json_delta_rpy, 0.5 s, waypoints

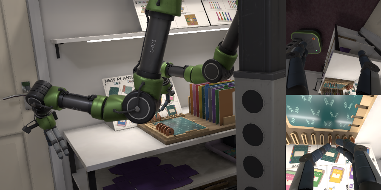R 652 -204 877, 24 12 -96, 1 99 13, 12, tips 0 -15 145, 12 14 146, -12 14 147. L 493 441 893, -2 -21 -98, 100 -7 0, 126, tips 0 75 145, 12 -74 147, -12 -74 147. Base. Camera -581 830 1295, 78 -59 -21, -61 -79 -8

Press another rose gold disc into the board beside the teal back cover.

{"right": {"position": {"x": 19.8, "y": -8.5, "z": -26.9}, "rotation": {"roll": -1.9, "pitch": -1.4, "yaw": -12.3}, "thumb": {"thumb_x": 0.0, "thumb_y": 0.2, "thumb_z": -0.4}, "index": {"index_x": 0.0, "index_y": 0.1, "index_z": 0.0}, "middle": {"middle_x": 0.0, "middle_y": -1.0, "middle_z": -0.9}}, "left": {"position": {"x": 0.0, "y": -0.4, "z": 0.3}, "rotation": {"roll": 0.1, "pitch": -0.1, "yaw": -0.2}, "thumb": {"thumb_x": 0.0, "thumb_y": 0.5, "thumb_z": -0.1}}, "base": {"forward": 0.1, "left": 0.1, "turn_left": 0.0}}
